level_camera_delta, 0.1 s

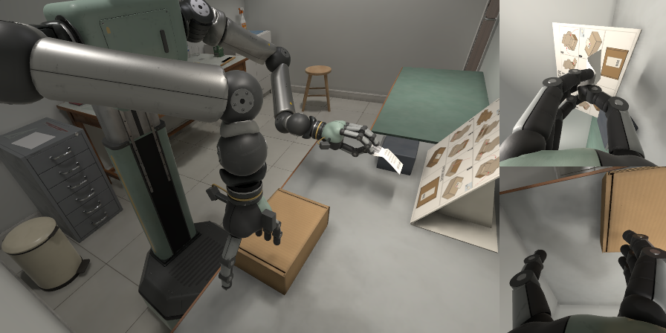R -40 449 332, -4 100 -7, 58 8 81, 118, tips 0 -69 145, 23 67 146, 0 67 146, -23 67 146. L 321 437 678, 84 10 -53, -8 100 5, 0, tips 0 4 143, 23 6 142, 0 -9 146, -23 1 145. Base. Camera 1388, -5 58 81, 100 9 0

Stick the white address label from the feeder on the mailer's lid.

R506500510500500500501t500500500i500500501m500500500r500500500 L500500500t500490495i500500500m500521489r500500500 B502490500
